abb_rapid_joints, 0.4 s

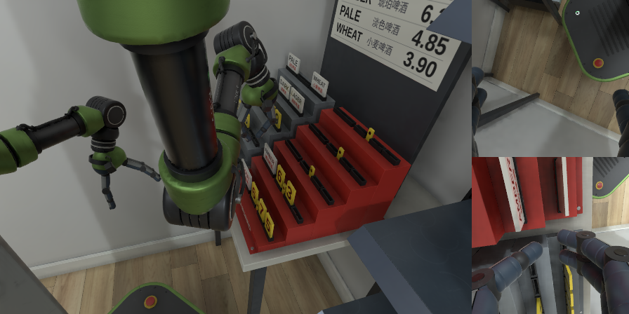R joints -25 6 113 -33 -103 -126, 466 -95 143, -11 4 -99, -74 67 11, 15, tips 0 -17 145, 12 15 147, -12 16 147. L joints 3 -29 114 2 -110 -40, 241 164 -28, 14 -44 -89, -83 43 -34, 126, tips 0 75 145, 12 -74 147, -12 -74 147. Torso joints 669. Base. Camera -69 -391 549, 65 43 -62, 55 -83 1
T_ROB_R: MoveAbsJ [-24.7,5.6,113.1,-32.7,-103.4,-126.3], vmax, fine, tool0;
T_ROB_R: g_MoveTo 15.0;
T_ROB_R: Set_thumb [0.0,-16.5,145.1];
T_ROB_R: Set_index [11.5,15.5,146.7];
T_ROB_R: Set_middle [-11.5,15.6,146.5];
T_ROB_L: MoveAbsJ [3.3,-29.1,113.7,2.0,-110.1,-40.2], vmax, fine, tool0;
T_ROB_L: g_MoveTo 126.1;
T_ROB_L: Set_thumb [0.0,75.2,145.4];
T_ROB_L: Set_index [11.5,-74.1,146.5];
T_ROB_L: Set_middle [-11.5,-74.1,146.5];
Set_torso [669.0];
Set_base [0.0,0.0,0.0];

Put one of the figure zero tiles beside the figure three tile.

T_ROB_R: MoveAbsJ [-32.6,19.4,91.9,-34.9,-100.9,-116.9], vmax, fine, tool0;
T_ROB_R: g_MoveTo 15.5;
T_ROB_R: Set_thumb [0.0,-17.2,145.9];
T_ROB_R: Set_index [11.5,15.4,147.0];
T_ROB_R: Set_middle [-11.5,15.0,146.6];
